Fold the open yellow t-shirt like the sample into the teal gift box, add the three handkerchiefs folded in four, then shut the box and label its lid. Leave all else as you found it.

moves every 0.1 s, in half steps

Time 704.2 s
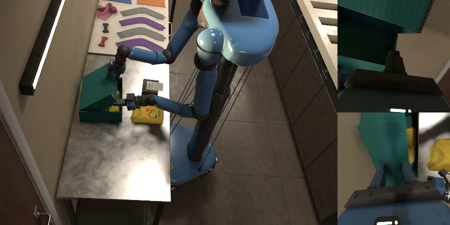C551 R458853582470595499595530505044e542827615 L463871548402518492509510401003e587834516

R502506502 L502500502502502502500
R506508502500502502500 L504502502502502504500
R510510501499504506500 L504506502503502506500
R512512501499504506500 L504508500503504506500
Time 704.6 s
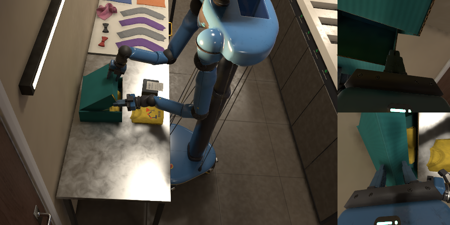C551 R459854582468595499595532504044e545828615 L464872548402516492509510401003e587834516

R512512501499504506500 L506508501503504506500
R514512501499504506500 L506508501503502506500
R512514501499502506500 L504510500503502506500
R512514499499502506500 L504510500503502506500
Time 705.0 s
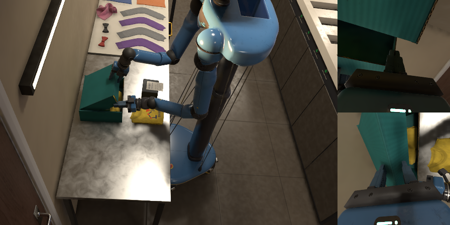C551 R462856582463593499593537502044e550830617 L464874548401511493508510401003e586834517

R512514501501504506500 L504510500503500506500
R512514501501504506500 L504508502503500506500
R508512501500502504500 L502506500502502504500
R506510501500502504500 L502504500502502504500
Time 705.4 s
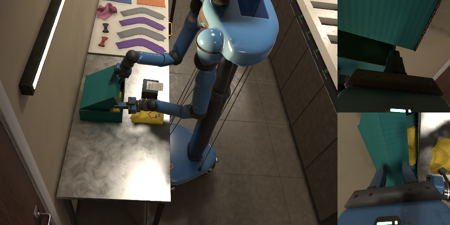C551 R464859582459591500591541500044e554831618 L465877548400507493507511401002e584834517

hold
R502504500
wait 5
L502496500
hold
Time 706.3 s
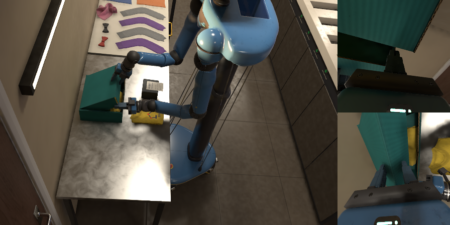C551 R464859582458591500591542499044e555831619 L465877548400506493507511401002e584834517

hold
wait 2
L500496502502500500524
hold
hold
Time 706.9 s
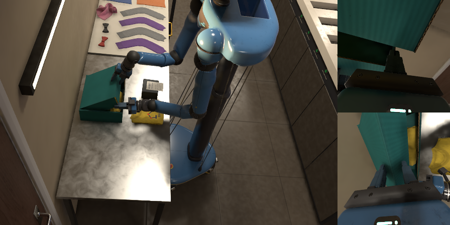C551 R464859582458591500591542499044e555831619 L465877548400506493508512401002e584834517

L502498500
hold
L500500502500502500500
hold
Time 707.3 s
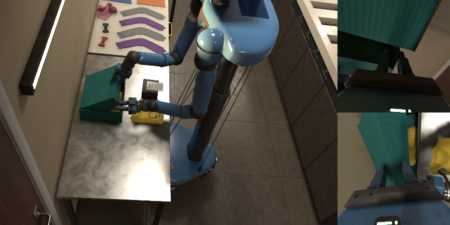C551 R464859582458591500591542499044e555831619 L465877548400506494507512401026e584834517

hold
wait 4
L508500501
L518500500
L528500498
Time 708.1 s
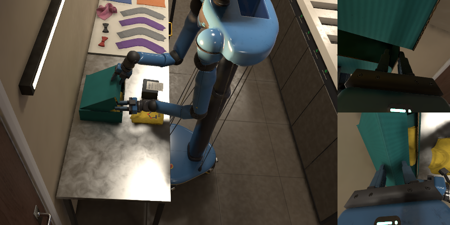C551 R464859582458591500591542499044e555831619 L467877548400506494507512401027e586834517

L534500499
L538500499496500500500
L538500497492500497500
L537496495488500495500
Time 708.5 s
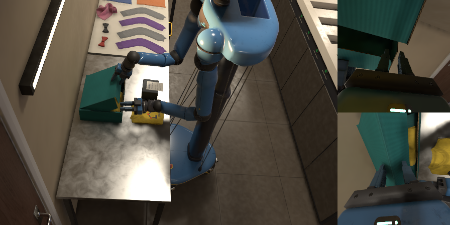C551 R464859582458591500591542499044e555831619 L475877547400507494507509401026e591833512

L535492493487498493500
L527492490491498491500
L519492490495496488500
L515488489497496486500
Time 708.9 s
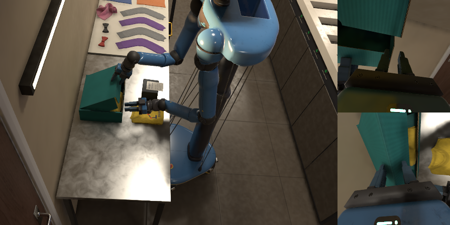C551 R464859582458591500591542499044e555831619 L481875545401513491509501400026e596831507

L513486487499496486500
L512484481501494486500
L510480479503494484500
L508476477501494484500
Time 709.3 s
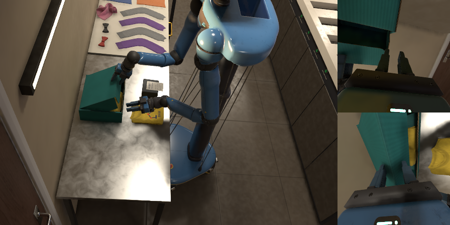C551 R464859582458591500591542499044e555831619 L484871542404525488513501401026e600829503

L506476476501494486500
L504480478501496488500
L501484484501498492500
L499490492500498496500
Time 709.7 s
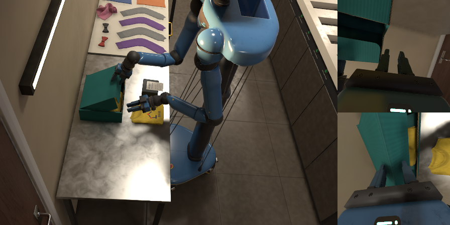C551 R464859582458591500591542499044e555831619 L485867537407534485516500401026e605827503

hold
hold
hold
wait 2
L498502500
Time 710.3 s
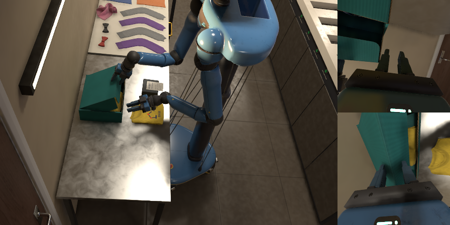C551 R464859582458591500591542499044e555831619 L485866537407534485516500401026e605828503

hold
hold
hold
R502504500500500502500
R504508500500500504500
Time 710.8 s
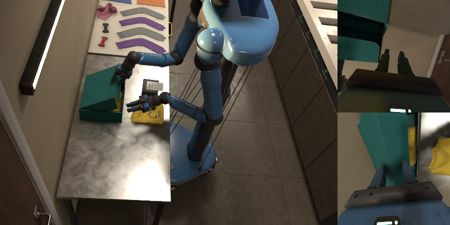C551 R465860582457590500590543499044e555832619 L485866537407534485516500401026e604828503

R506514501499500506500
R506516501499500508500
R508516501499500508500 L500500500
R508518501501500508500
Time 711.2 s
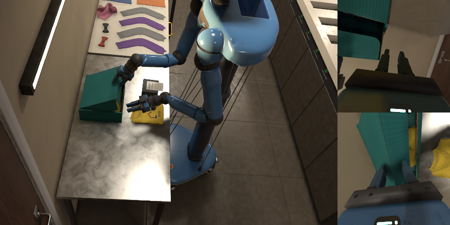C551 R466863582452588500588548500044e560833621 L485866537407534485516500401026e605828503

R506518501501500510500
R506518501499500510500
R506516501499500508500
R506516501499500508500 L500500500
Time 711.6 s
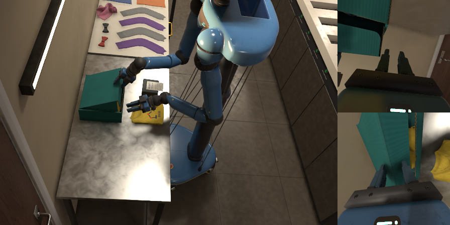C551 R468867582446584500584554500044e565834624 L485866537407534485516500401026e605828503

R506518501499500510500
R506518501499500510500
R506518501501502508500
R504518500501502508500
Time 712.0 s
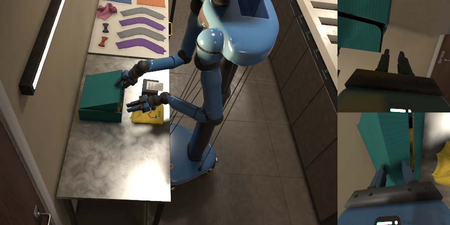C551 R469871582440580501580560499044e569834626 L485866537407534485516500401026e605828503

R504518500499500508500
R504518500499500510500
R504520500499500510500
R502518500499500508500
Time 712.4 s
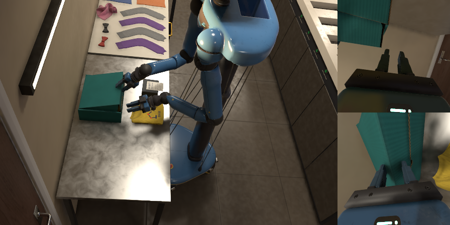C551 R470875582435576500576565499043e573835628 L485866537407534485516500401026e605828503

R502518500499500508500
R502518500501500510500
R502514500501500508500
R502510500500500504500
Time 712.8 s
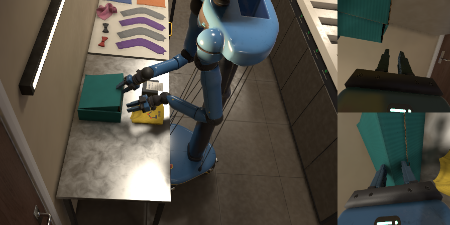C551 R470878582430572500572570500043e575835630 L485866537407534485516500401026e605828503

R500506500
R500504500
hold
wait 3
R500500500500500498500
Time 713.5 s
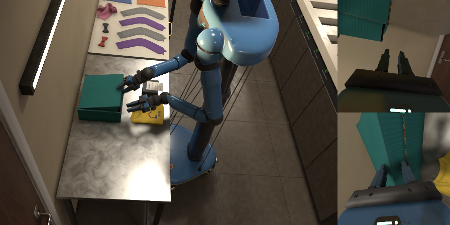C551 R471878582430572500572570500042e575835630 L485866537407534485516500401026e605828503

R500500500501500494500
R502502500499500488500
R502502500499500486500
R502504500501500486500
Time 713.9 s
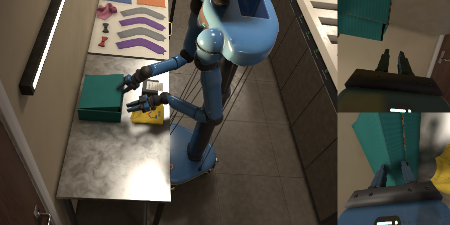C551 R471878582436577500577564500042e574835629 L485866537407534485516500401026e605828503

R502504500501500484500
R504504500499500484500
R504502500499500484500
R502504500499500484500
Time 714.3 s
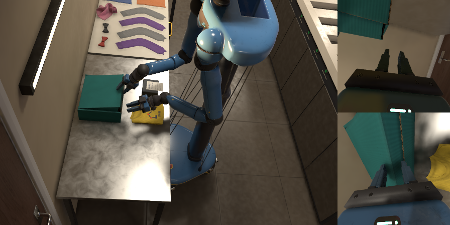C551 R472879582446584500584554500042e570834627 L485867537407534485516500401026e605828503

R502504500499500484500
R502506498501500486500
R502506498501500486500
R502506500499500484500
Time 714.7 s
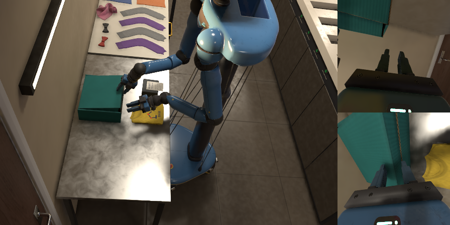C551 R472880582455590500590545500042e566834624 L485866537407534485516500401026e605828503

R502506500499500484500
R502510500499500484500
R502510500499500484500
R502512500501500486500
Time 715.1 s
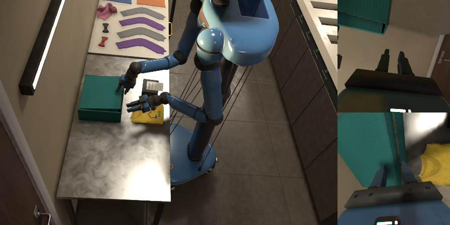C551 R473882582467594500594533500042e562833622 L485866537407534485516500401026e605828503

R502510500501500490500
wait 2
R500500500
hold
R500502500500500498500
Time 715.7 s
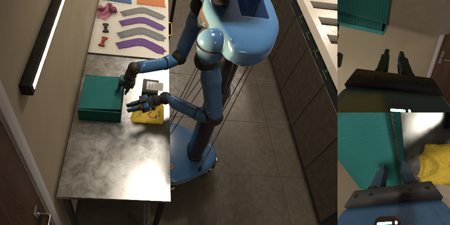C551 R473883582470595500595530500042e560833621 L485866537407534485516500401026e605828503

R502506502501500494500
R502512502499500492500
R502512502499500492500
R500510502501500492500
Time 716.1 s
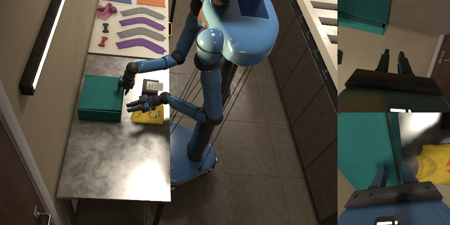C551 R473885582475597500597525500042e558832621 L485866537407534485516500401026e605828503

R500512502501500492500
R500514502501500494500
R500512500501500494500
R500508500
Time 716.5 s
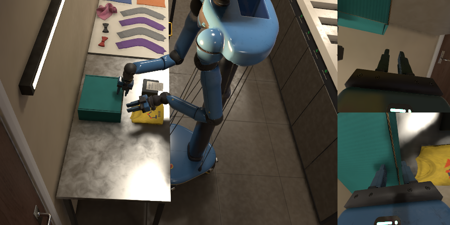C551 R473888582480598500598520500041e556832620 L485866537407534485516500401026e605828503

R500506500498500496500
hold
R500502500500500500500
R500500500
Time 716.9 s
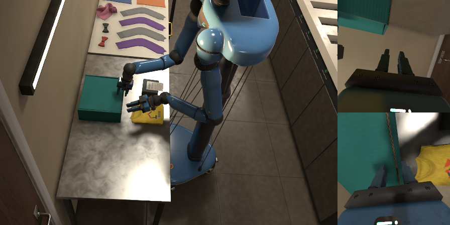C551 R473888582481598500598519500042e555832620 L485867537407534485516500401026e605828503

hold
R500496500
R500484500
R502472500500500504500
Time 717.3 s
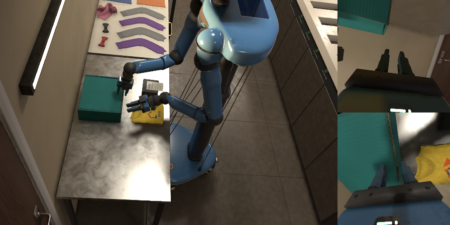C551 R473886582480598500598520500042e555832620 L485867537407534485516500401026e605828503

R504460502499500506500
R505454506501500510500
R507454513500500518500
R510456523500500526500
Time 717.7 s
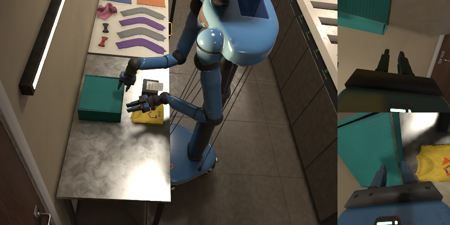C551 R475876584470595500595530500042e560833622 L485867537407534485516500401026e605828503

R513458533500502528500
R517464538502502528500
R517472540501500530500
R515478539501500530500
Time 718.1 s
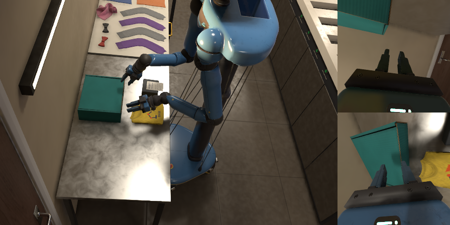C551 R478869593449586500586551500042e574835630 L485866537407534485516500401026e605828503

R513484539499502530500
R513486537499502532500
R515488539501500532500
R517488540501500530500
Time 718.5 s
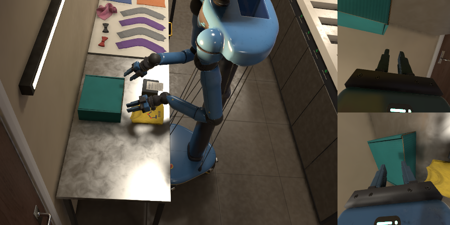C551 R481866601431572501572569499042e590833638 L485867537407534485516500401026e605828503

R517488542501500530500
R515490539501500530500
R511494531500500524500
R508496521499500516500
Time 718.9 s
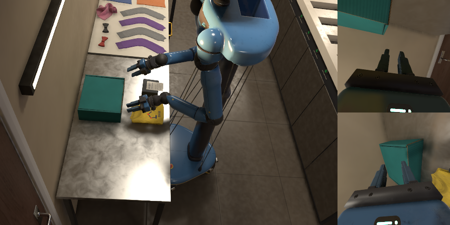C551 R484864609418557500557582499042e603829644 L485866537407534485516500401026e605828503

hold
hold
hold
hold
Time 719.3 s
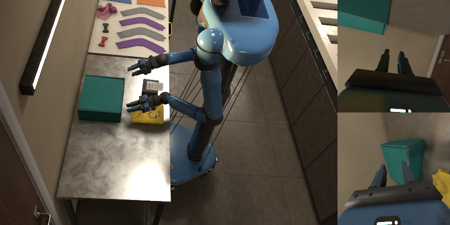C551 R484864609417556500556583499042e605829645 L485867537407534485516500401026e605828503

hold
hold
B495500500
B485500500
B473500500
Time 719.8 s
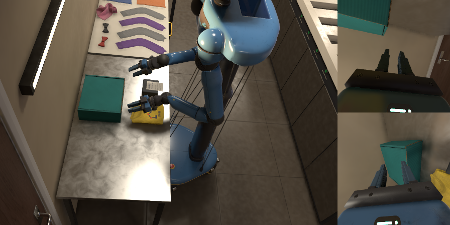C551 R487865609417556500556583499042e607829645 L488867537407535485516500401026e607828503

B462500500
B451499499
B443499499
B439500499
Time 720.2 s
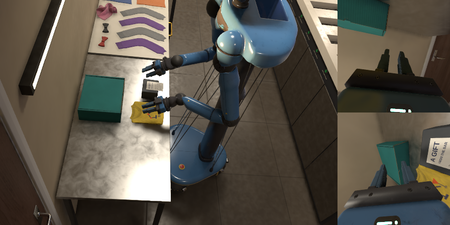C551 R511864610417556501556583499042e628829645 L512866537407534485516500401026e628828503

B437500500
B437499500
B440499499
B445500499
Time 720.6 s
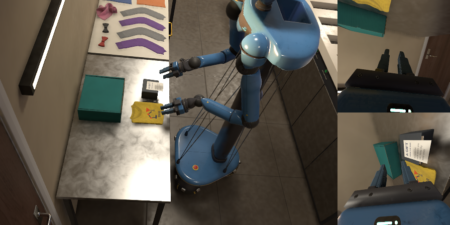C551 R539864610417556501556583499042e656829645 L539866537407534485516500401026e655828503

B452500500
B461500500
B471500499
B483500500
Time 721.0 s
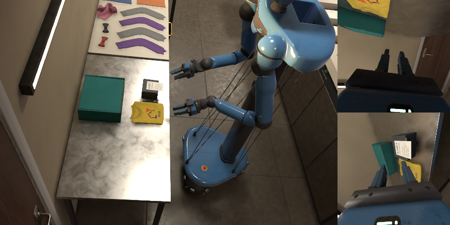C551 R555863610417556501556583499042e674829645 L555866537407534485516500401026e673828503

hold
hold
hold
hold
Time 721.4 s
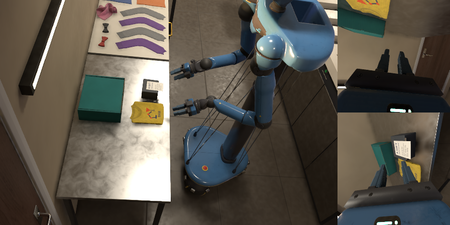C551 R554864610417556501556583499042e675829645 L554867537407534485516500401026e674828503

hold
hold
hold
hold
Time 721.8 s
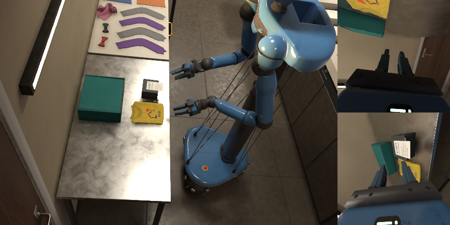C551 R555864610417556501556583499042e675829645 L555866537407534485516500401026e674828503

hold
hold
R500506500500500504482
R502514500501500508500
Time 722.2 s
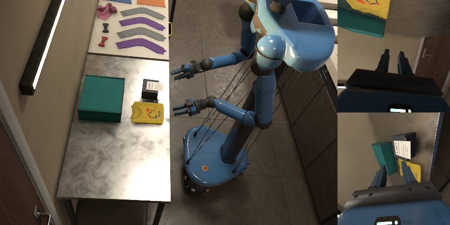C551 R554865610416554501554584499042e675829645 L555867537407534485516500401026e674828503

R502524502501502512500
R500530502501502516500
R498534500501500518500
R498534500501500518500
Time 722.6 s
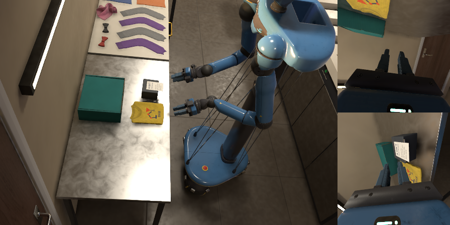C551 R554872610410544502544590499024e675828646 L555866537407534485516500401026e674828503

R498532500501502518500
R498532500501502518500
R500532500501502518500
R498532500501502518500
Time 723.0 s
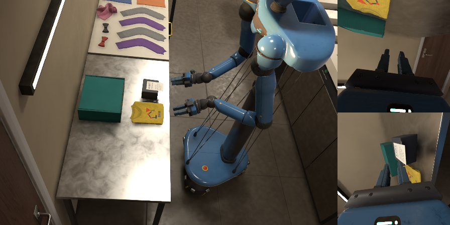C551 R554879610405531503531595499024e673829647 L555866537407534485516500401026e674828503

R496532500501500518500
R494534502500500520500
R492534501500502520500
R490532499501502518500
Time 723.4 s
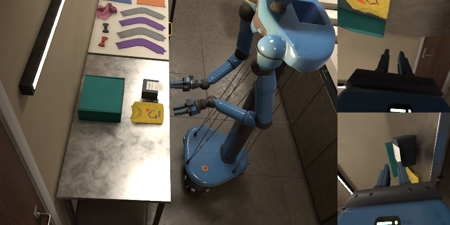C551 R552887610401517504517599499024e667831644 L555866537407534485516500401026e674828503

R488528499501502518500
R486524501501502516500
R478522502501500514500
R472520502501500514500
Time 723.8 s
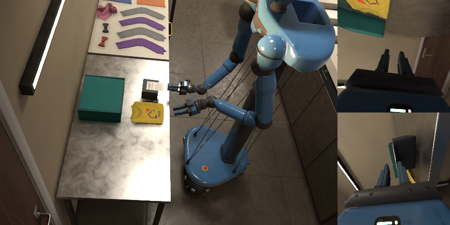C551 R548892610400504505504600500024e658834637 L555866537407534485516500401026e674828503

R474514502501502510500
R480508500500502506500
hold
hold
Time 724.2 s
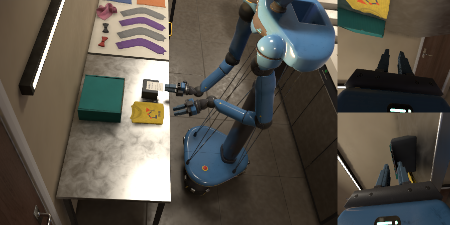C551 R545894610400500506500600500024e650834633 L555867537407534485516500401026e674828503

R502500502
hold
hold
R496500500
